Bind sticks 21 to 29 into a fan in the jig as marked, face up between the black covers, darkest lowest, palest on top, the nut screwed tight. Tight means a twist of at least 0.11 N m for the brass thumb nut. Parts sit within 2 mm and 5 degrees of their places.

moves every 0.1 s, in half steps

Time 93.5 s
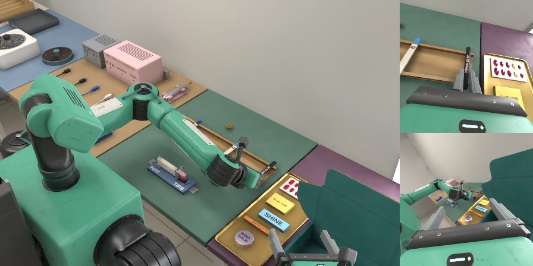C539 R550696405486513598597522510110e513768334 L543751504555563554570500428013e452703545

L496492500500502500500
L494482499500504500500
L488462501500516500500
L479446501500530500500
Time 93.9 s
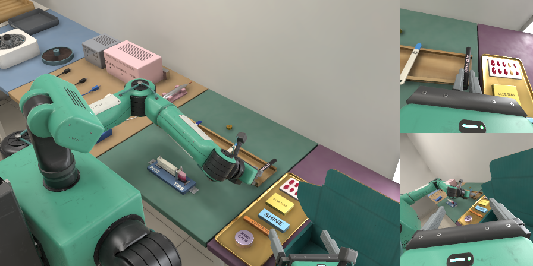C539 R550696405486513598597522510110e513768334 L541745504560563549563500423013e450701547

L467440504498546499500
L455446505498558499500e408462573
L442462506501562498500e391468575
L430480507501562498500e381484569
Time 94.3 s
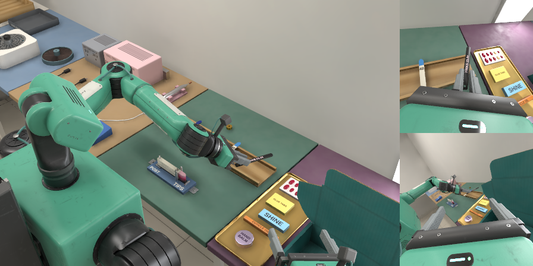C539 R550696405486514598597522510110e513767334 L531736505575563520526500403013e431693562

L422494511500562500500e367494565
L412496513499562502500e362482554
L400500515499560502500e356474542
L397500515500556500500e360470529
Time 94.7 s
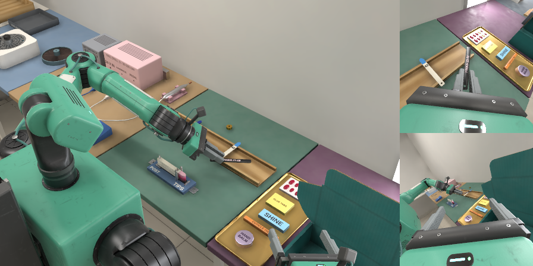C539 R550696405486513598597522510110e513768334 L511736508576564486482500402013e401689573

L398498518498552499500e366460516
L401500517499548502500e383450504
L403500518499542502500e393464496
L406500520500538500500e395516497
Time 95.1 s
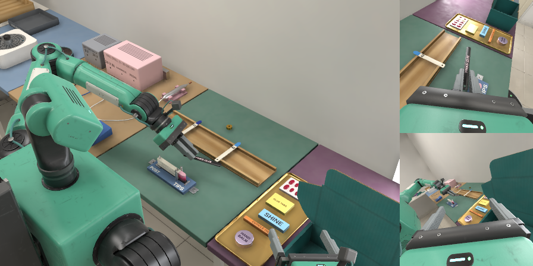C539 R550696405486513598597522510110e513768334 L490736512567564461450499413013e375681575

L406502520500538500500
L402508520499538502500
L414512517499534502500
L439516511499524502500
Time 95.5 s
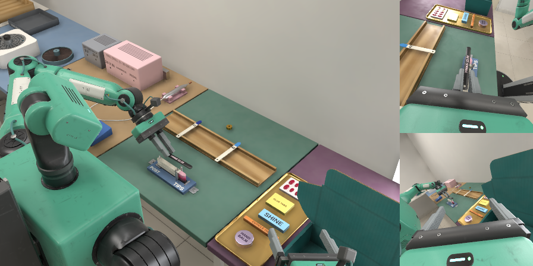C539 R550695405486514598597522510110e513767334 L472737516555564446430499428013e354691573

L467516504499512502500
L488512501
L496508500500502500500
hold
